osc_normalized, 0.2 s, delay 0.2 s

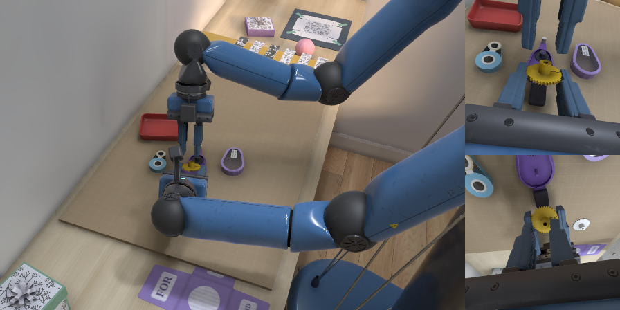R 572 -70 933, -4 37 -93, -100 2 5, 22. L 566 -49 885, -4 -91 -42, -100 4 1, 41. Base. Camera 478 656 1629, 0 -72 -69, -99 -7 7

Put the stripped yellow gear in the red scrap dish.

[0.000, 0.000, 0.000, 0.000, 0.000, 0.000, 0.53, 0.000, 0.000, 0.000, 0.000, 0.000, 0.000, 0.29, 0.000, 0.000, 0.000]
